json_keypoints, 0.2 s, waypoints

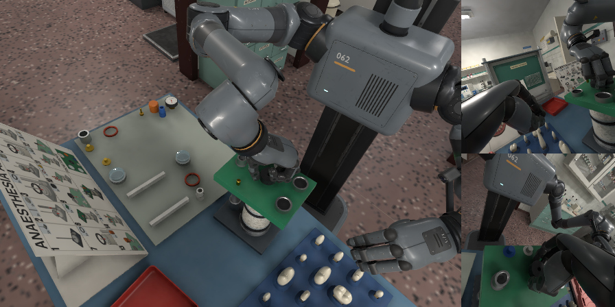R 503 -30 231, 0 1 -100, -74 67 0, 31, tips 17 22 124, 26 70 125, 6 70 125, -13 40 66. L 529 178 235, 23 -53 -82, -84 32 -44, 0, tips 16 -38 123, 24 -49 124, 6 -50 124, -13 -51 121. Base. Camera 850 100 723, -53 -35 -77, -62 78 7
{"right": {"points": [502.7, -31.1, 350.5, 521.6, -47.7, 230.4, 484.0, -13.3, 230.6], "thumb": [16.8, 22.3, 123.7], "index": [25.6, 69.8, 124.7], "middle": [5.6, 69.7, 125.1], "ring": [-13.1, 40.2, 66.4]}, "left": {"points": [501.6, 240.7, 333.8, 520.6, 180.8, 231.1, 537.4, 174.5, 239.9], "thumb": [15.7, -38.1, 123.2], "index": [23.6, -49.0, 124.4], "middle": [5.6, -50.1, 124.0], "ring": [-13.0, -51.5, 121.0]}, "base": [0.0, 0.0, 0.000]}

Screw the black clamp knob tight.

{"right": {"points": [503.9, -31.8, 350.4, 513.9, -45.3, 230.2, 492.3, -17.3, 230.5], "thumb": [16.8, 27.3, 122.7], "index": [24.6, 61.8, 123.7], "middle": [5.6, 64.8, 123.1], "ring": [-13.1, 40.2, 65.4]}, "left": {"points": [502.1, 240.3, 333.6, 521.0, 180.4, 230.9, 537.8, 174.1, 239.7], "thumb": [15.8, -41.2, 122.4], "index": [23.6, -51.9, 124.3], "middle": [5.6, -49.9, 123.3], "ring": [-13.5, -52.1, 121.1]}}
